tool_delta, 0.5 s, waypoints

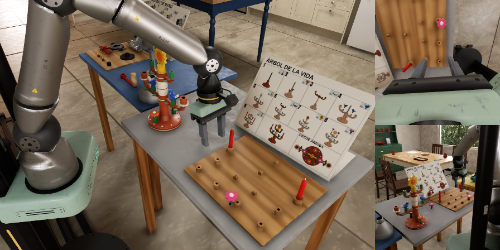R 72 524 635, 10 99 -13, -77 0 -64, 55. Base. Camera 1514, 0 60 80, 100 1 0

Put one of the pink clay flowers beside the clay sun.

R591524624500497500503 B500500500
